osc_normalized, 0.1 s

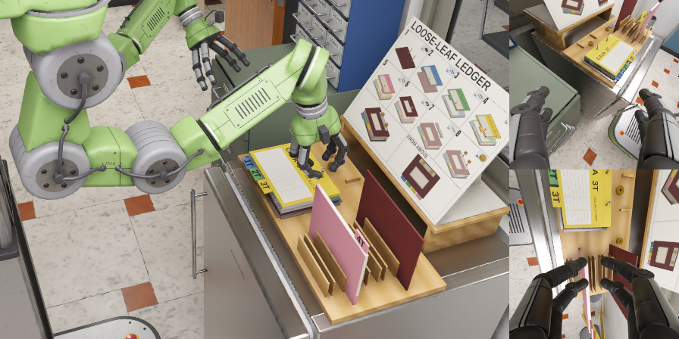R 538 -150 217, 26 1 -97, 97 0 26, 19, tips 19 -17 146, 18 18 147, -18 17 147, -18 -17 147. L 488 300 173, 35 -63 -69, -81 -58 12, 126, tips 18 74 147, 18 -74 147, -18 -74 147, -18 74 147. Base. Camera 27 -980 1015, 31 70 -65, 93 -36 5

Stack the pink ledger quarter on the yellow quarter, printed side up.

[-0.001, -0.115, 0.000, 0.003, 0.097, 0.001, 0.70, 0.000, 0.000, 0.000, 0.000, 0.000, 0.000, 0.000, 0.000, 0.000, 0.000, 0.000, 0.000, 0.000, 0.000, 0.000, 0.000, 0.000, 0.000, -1.00, 0.000, 0.000, 0.000, 0.000, 0.000, 0.000, 0.000, 0.000, 0.000, 0.000, 0.000, 0.000, 0.000, 0.000, 0.000]
